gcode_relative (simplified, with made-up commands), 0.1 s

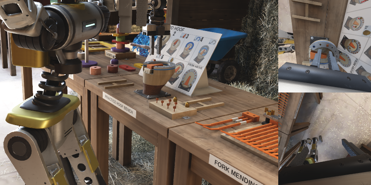R 351 -381 383, 0 0 -100, 0 -100 0, 110. L 238 449 178, 0 0 -100, 77 64 0, 22. Base. Camera 519 -1034 452, -22 93 -29, 97 24 4

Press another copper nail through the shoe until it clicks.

T2 G91 G1 X6.1 Y-23.7 Z-1.3 A0.1 B0.2 C-8.7 S22.0
